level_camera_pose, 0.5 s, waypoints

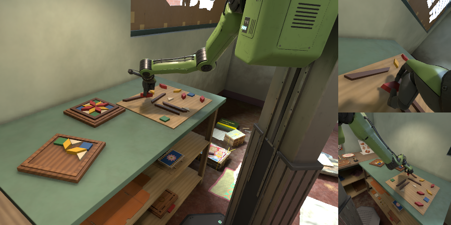R -84 503 1151, -3 100 5, 19 -4 98, 13, tips 18 27 107, 18 65 108, 6 45 64, -10 42 58. Base. Camera 572, 4 47 88, 100 -9 0
R479626538497600505519496598013t500500500i500500500m500500500r500500500 B500500500

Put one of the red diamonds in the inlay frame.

R479626538497600505519496598000t500502498i500496498 B500500672
